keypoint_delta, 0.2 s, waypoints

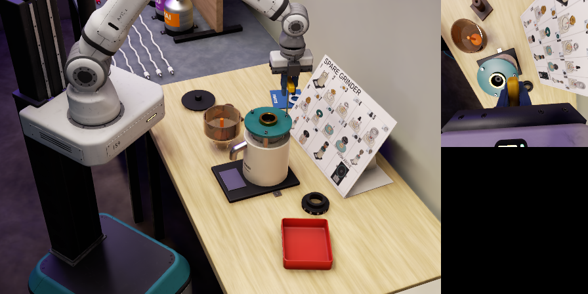R 193 1041 1480, 0 100 0, 99 0 13, 16. Base. Camera 1343, 0 64 76, 100 0 0

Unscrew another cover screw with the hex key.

R498501500522501493484500507 B500500500
